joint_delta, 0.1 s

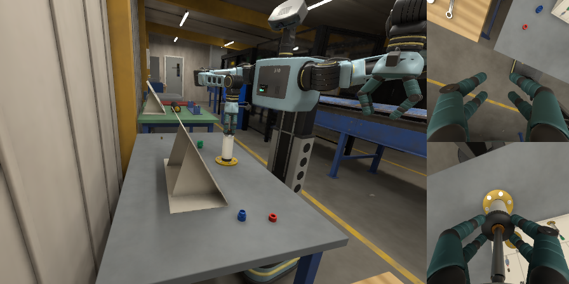R joints 83 29 -92 127 -99 89 -143, 305 -39 173, 0 0 -100, 48 88 0, 39, tips 19 -27 130, 19 28 131, -19 27 130, -19 -27 131. L joints 73 130 -55 122 -69 102 -81, 220 499 350, 0 0 -100, 20 -98 0, 36, tips 19 26 131, 19 -26 131, -19 -26 131, -19 26 131. Torso joints 708. Base. Camera 817 717 401, -47 -83 -31, -88 47 6

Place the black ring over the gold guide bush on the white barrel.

R480499515504486514869485t499515496i502474490m502476492r502524491 L500500499499500500499499i500500500m500499500r500499500 B500500500
